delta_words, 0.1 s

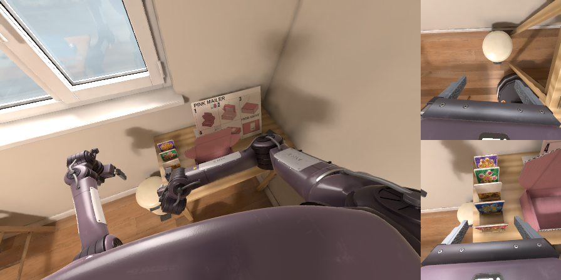R -160 669 230, -21 79 58, 94 0 35, 104. L -486 718 258, 0 100 0, 97 0 24, 110. Base. Head -14 55. Camera 792, 0 82 57, 100 0 0

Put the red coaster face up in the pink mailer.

R right 1 down 25 away 2 ccw 1 close 3 L right 0 B500500500
